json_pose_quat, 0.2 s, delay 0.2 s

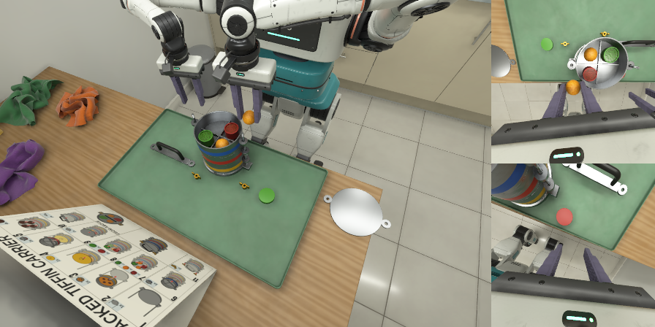R 338 -246 82, 0 0 -100, 26 -97 0, 55. L 405 19 193, -1 0 -100, 16 -99 0, 36. Base. Camera 782 253 679, -42 -30 -85, -47 88 -7
{"right": {"position": [0.338, -0.246, 0.082], "rotation": [0.001, -0.991, -0.130, 0.001], "gripper": 0.055}, "left": {"position": [0.405, 0.019, 0.193], "rotation": [0.002, -0.997, -0.079, 0.002], "gripper": 0.036}, "base": [0.000, 0.000, 0.000]}

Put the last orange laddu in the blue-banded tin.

{"right": {"position": [0.339, -0.246, 0.082], "rotation": [0.002, -0.991, -0.130, 0.001]}, "left": {"position": [0.425, -0.072, 0.183], "rotation": [0.003, -0.934, -0.358, -0.001], "gripper": 0.032}}
